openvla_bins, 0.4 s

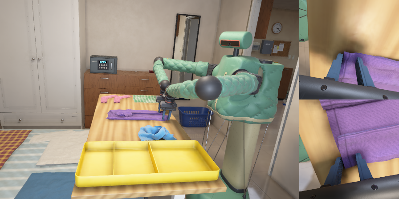R 96 94 1614, -12 98 17, -98 -9 -19, 30. L 118 135 1476, -15 93 35, -98 -10 -17, 30. Base. Camera 546, 7 -96 -28

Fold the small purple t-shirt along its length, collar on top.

126 128 127 128 127 129 57 126 128 127 128 127 127 56 128 128 128
